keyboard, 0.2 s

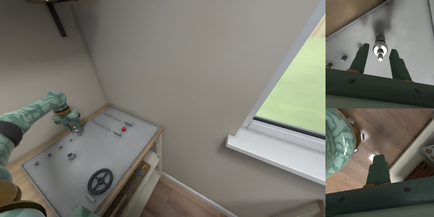R 305 956 -94, 11 98 17, 91 -17 37, 0. L -540 513 460, 0 100 -1, 94 0 34, 40. Base. Head 20 38. Camera 1422, 0 61 79, 100 0 0

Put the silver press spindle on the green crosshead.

L> f8
